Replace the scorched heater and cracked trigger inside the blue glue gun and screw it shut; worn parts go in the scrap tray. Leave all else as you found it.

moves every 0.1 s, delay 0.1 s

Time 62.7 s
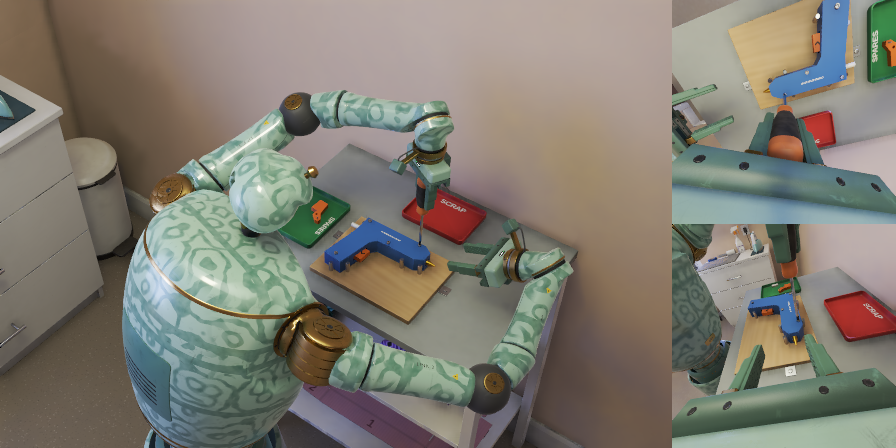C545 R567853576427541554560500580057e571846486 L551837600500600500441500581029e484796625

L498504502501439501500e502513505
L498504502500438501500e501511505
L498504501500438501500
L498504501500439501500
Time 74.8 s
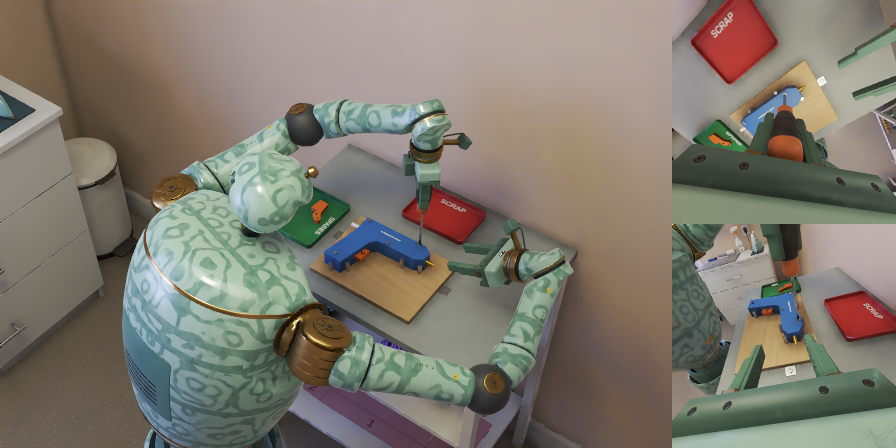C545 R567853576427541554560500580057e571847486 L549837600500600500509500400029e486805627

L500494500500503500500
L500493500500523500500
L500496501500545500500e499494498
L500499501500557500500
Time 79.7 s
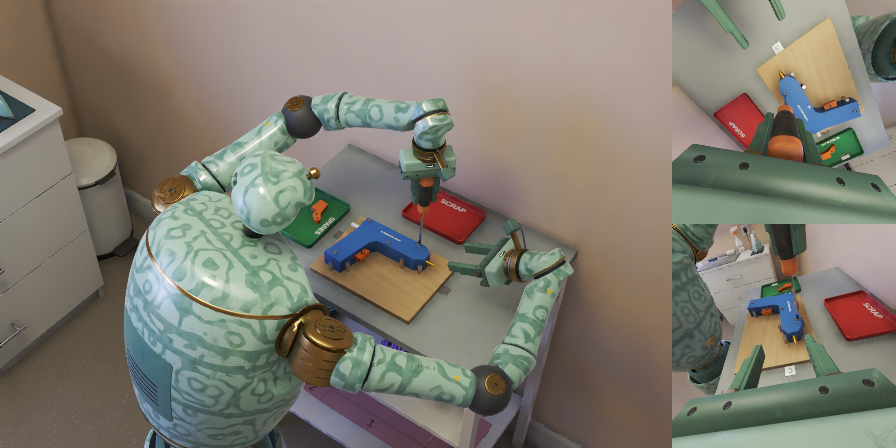C545 R568854576427541554560500580057e571847486 L551835601500600500401500485029e485798625

L500492499500522500500
L500494499500542500500
L499494499500553499500
L496494499500555499500
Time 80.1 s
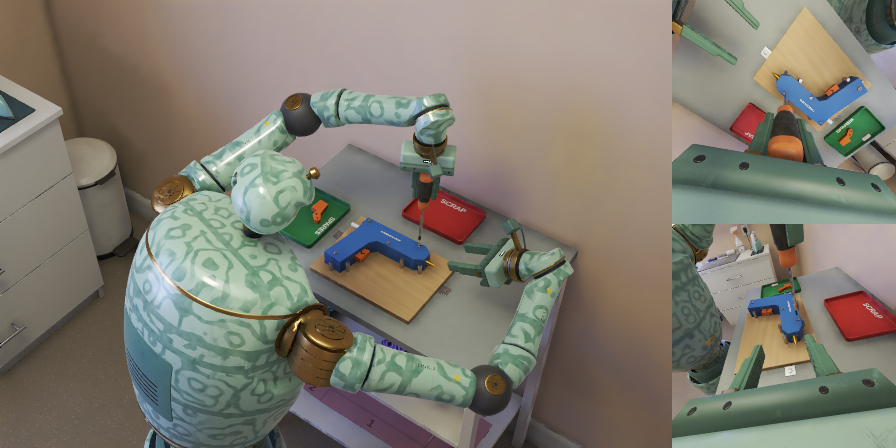C545 R568853576427541554560500580057e571847486 L551833600500600500406500535029e484794624

L493494500500556499500
L491495500500556500500
L489495500500555500500
L487496500500555500500
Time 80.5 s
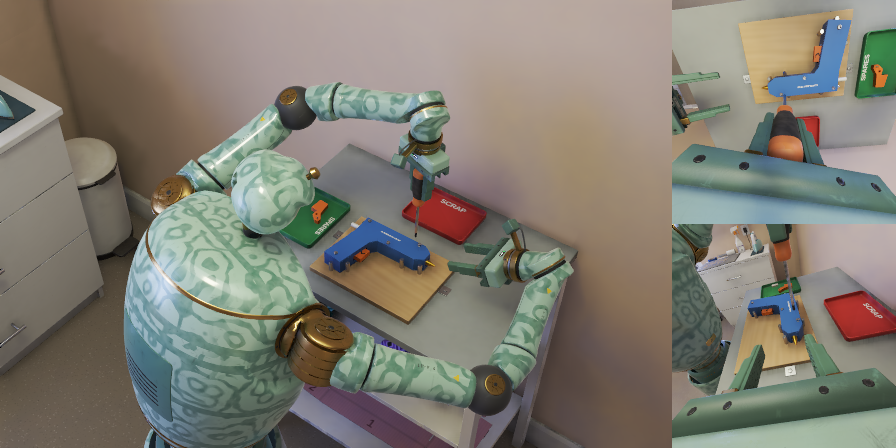C545 R568853576427541554560500580057e571847486 L547831600500600501460499592029e481791625

L486496500499556500500
L485497501499556500500
L484499501500555500500e490498512
L484499501500555500500
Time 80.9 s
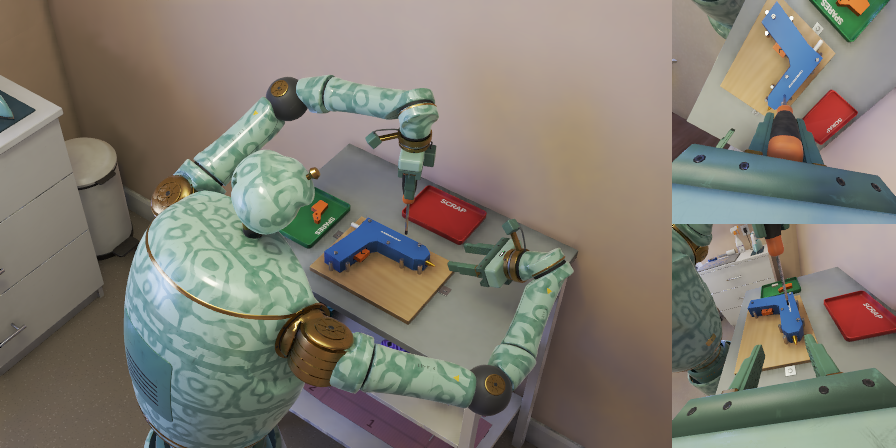C545 R568853576427541554560500580057e571847486 L541830601500600500539499592029e476789630

L484500501500556500500
L485500502500556500500
L487501502500555500500
L489501502499555501500
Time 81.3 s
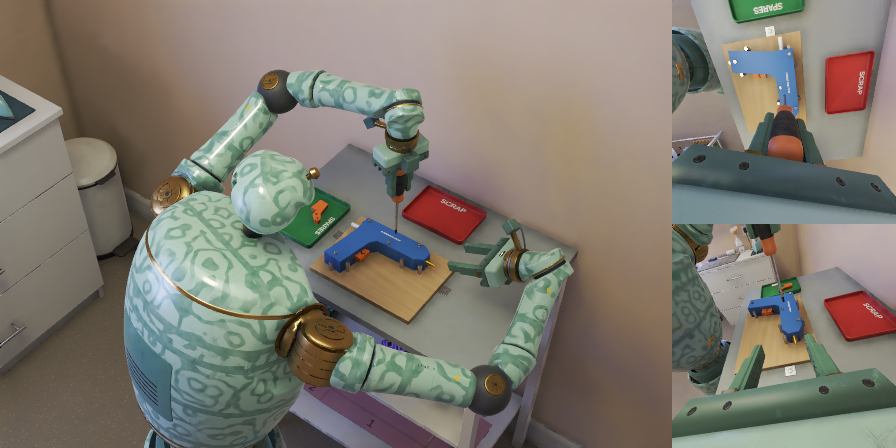C545 R567853576427541554560500580057e571847486 L536830602500600500593500536029e472787634

L491502501500556500500
L493501501500556500500
L495501501500555500500
L498502501500552500500
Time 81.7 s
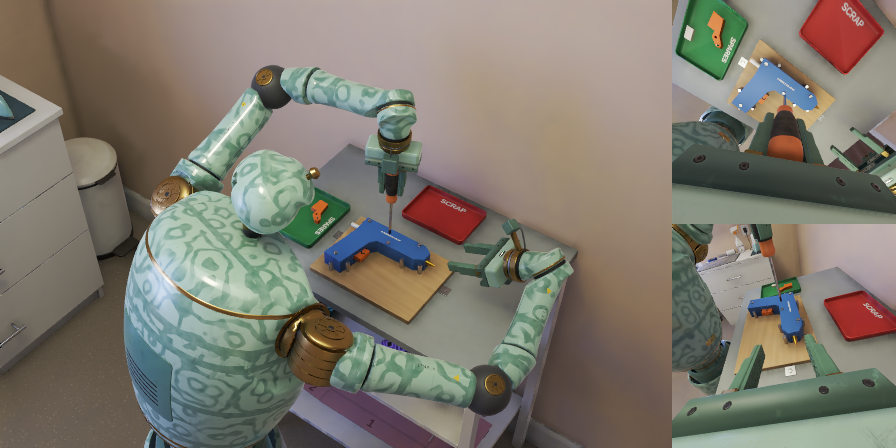C545 R567853576427541554560500580057e571847486 L533831602500600500591500457029e469786636

L499502500500533500500
L499500500500513500500
hold
hold
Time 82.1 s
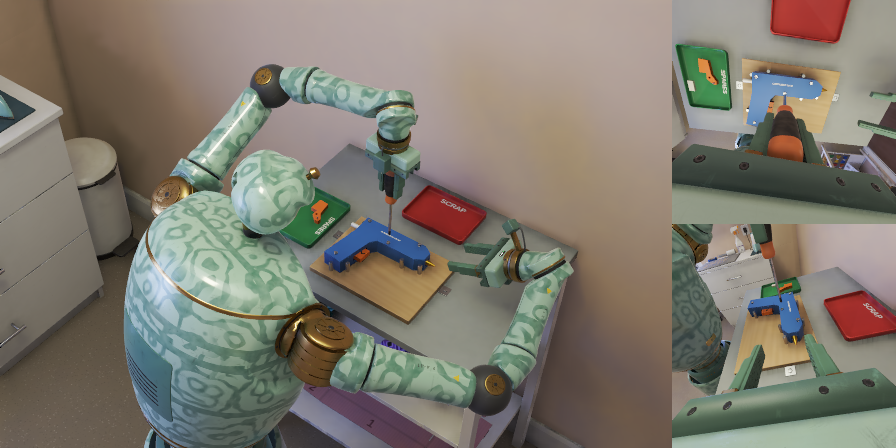C545 R568853576427541554560500580057e571847486 L533832602500600500574500433029e469786636

L499507498
L498514498
L498516499
L499513500500496500500
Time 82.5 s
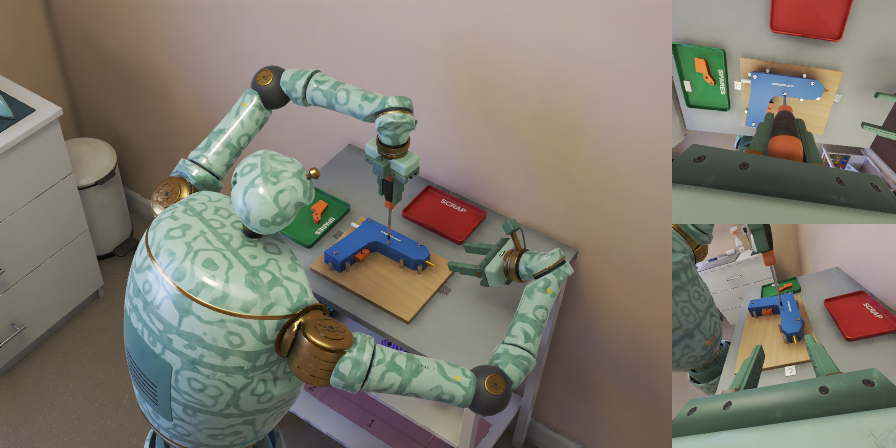C545 R568854576427541554560500580057e571847486 L532837602500600500574500433029e469788637

L500507499500476500500
L500504499501453501500
L501504499500441501500e505509502
L501504499500438501500
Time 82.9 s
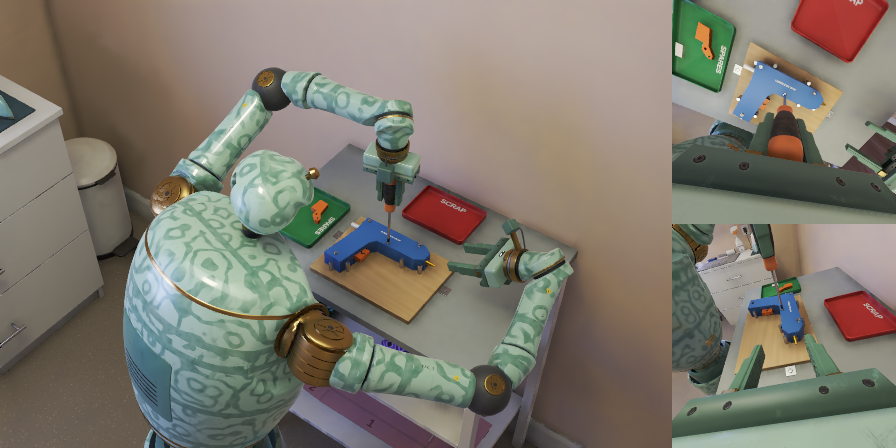C545 R568853576427541554560500580057e571847486 L533837601500600500598500481029e470790638

L501504500500438500500
L501504500500438500500
L501504501500438500500
L501504501500438501500
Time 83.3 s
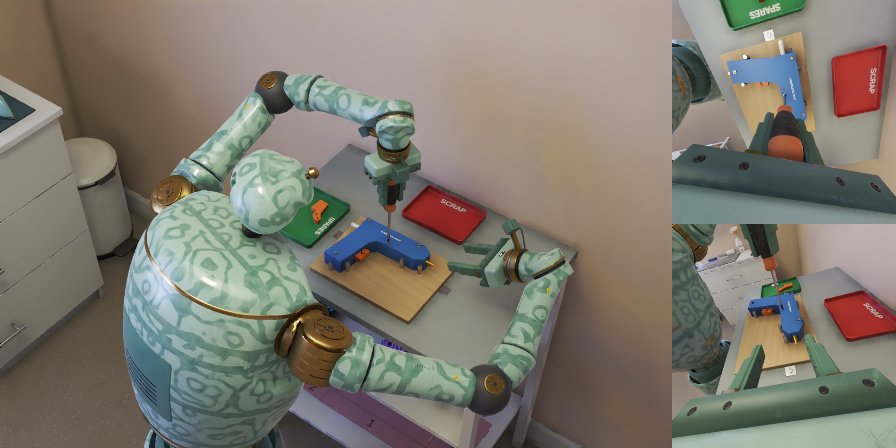C545 R567854576427541554560500580057e571847486 L533837601500600500577500564029e471792638

L501504501501437501500
L501504501501437501500
L501504502501438500500
L500504502501438500500e503513504
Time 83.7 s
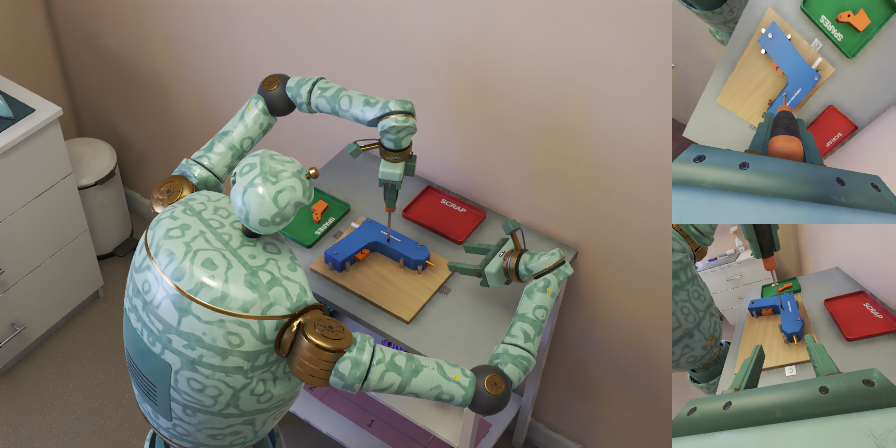C545 R567853576427541554560500580057e571847486 L534837602500600500498500600029e472794639

L500504502501438500500e503512504
L500504503500438500500e502510504
L499504503500438500500e503512504
L499504502501438500500
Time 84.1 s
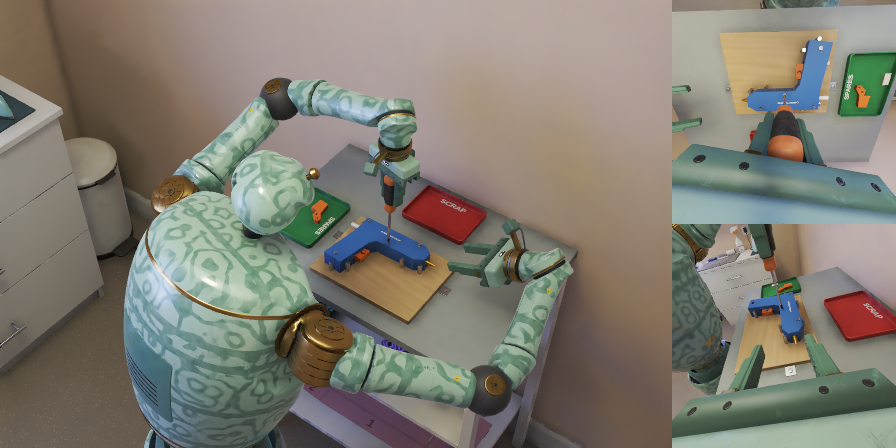C545 R567853576427541554560500580057e571847486 L533837602500600500421500562029e473798640

L499504501501438501500
L499504501501438501500
L499504501501438500500
L498504501501438500500
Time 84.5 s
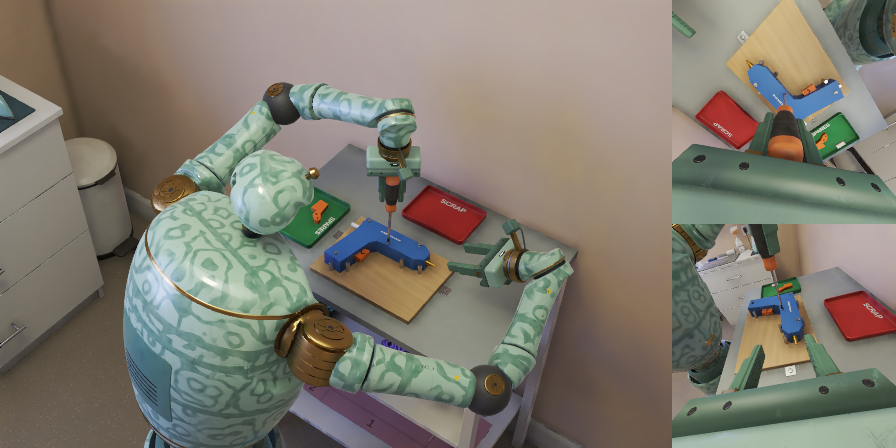C545 R567853576427541554560500580057e571847486 L533837603500600500402500478029e474802641

L498504501500438500500
L498504501500437500500
L499504500500437500500
L499504500501442501500e506516500
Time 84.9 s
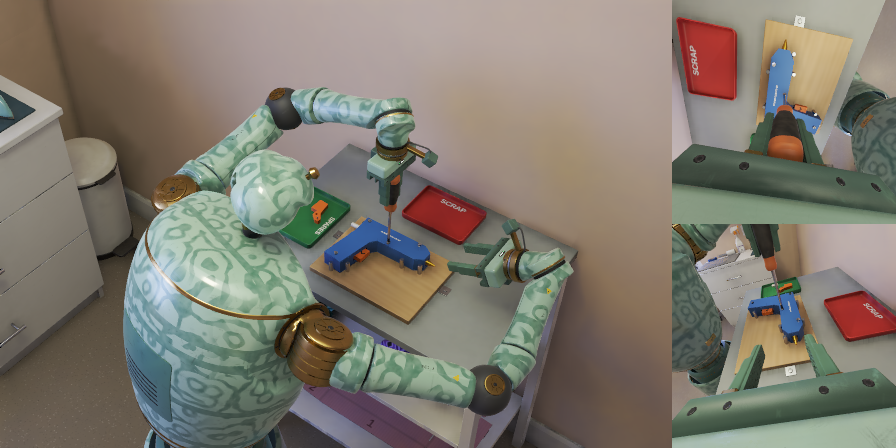C545 R567853576427541554560500580057e571847486 L532837602500600500456500410029e476806641

L500504500501463501500
L500504501500485500500
hold
hold
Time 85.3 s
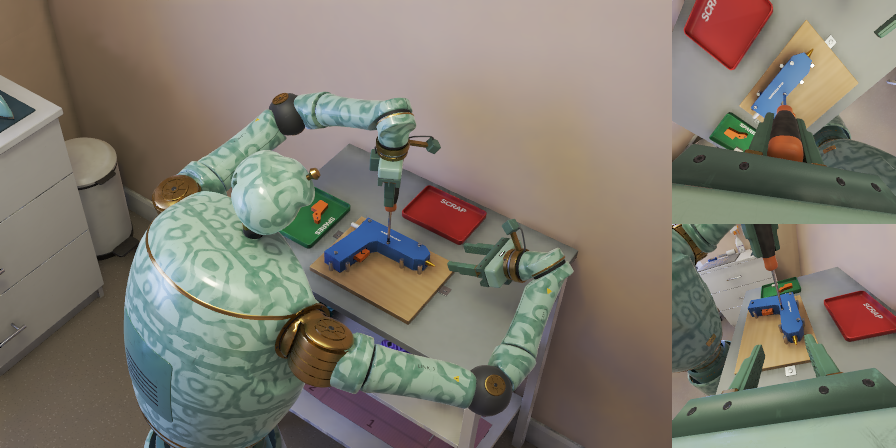C545 R567853576427541554560500580057e571847486 L532837602500600499487499401029e477809641

L500499500
L500494500501503500500
L500493501501523500500
L500495501501546500500
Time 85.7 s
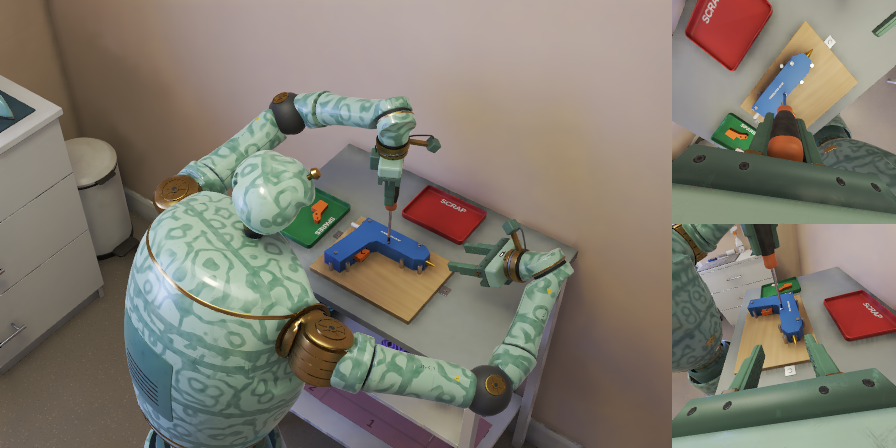C545 R568853576427541554560500580057e571848486 L532836603500600500474500403029e476806641

L501498500500558500500
L501500500499559500500
L501500500499559499500
L501499500500559499500
